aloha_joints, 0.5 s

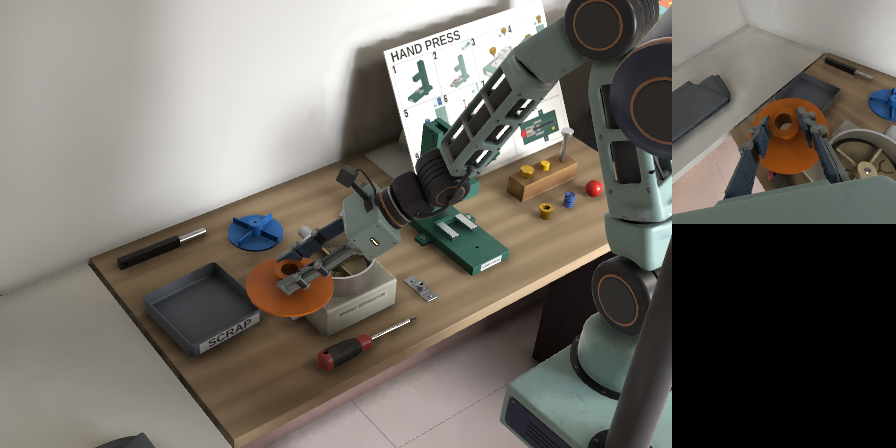R joints 6 20 24 137 121 29 21, 464 267 937, 44 65 -63, 83 -55 1, 46. Torso joints 309. Base. Camera -466 935 1949, 61 -49 -63, -61 -79 3
[0.111, 0.343, 0.413, 2.388, 2.116, 0.502, 0.370, 0.33, 0.309, 0.000, 0.000, 0.000]

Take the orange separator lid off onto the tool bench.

[-0.188, 0.584, 0.342, 2.316, 2.465, 0.572, 0.023, 0.26, 0.309, 0.000, 0.000, 0.000]
